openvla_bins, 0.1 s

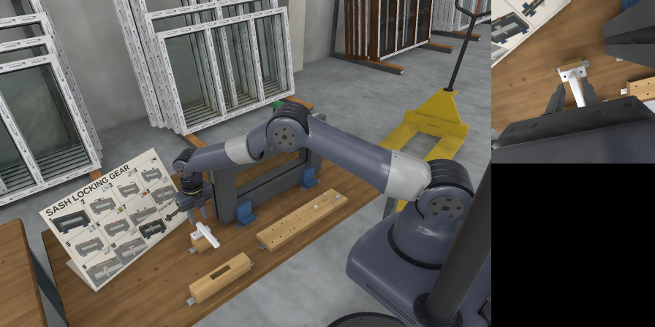R -158 178 1075, 4 80 60, 80 -38 46, 34. Base. Camera 1629, -6 -82 -57

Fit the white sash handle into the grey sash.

130 132 130 128 128 128 69 128 128 128
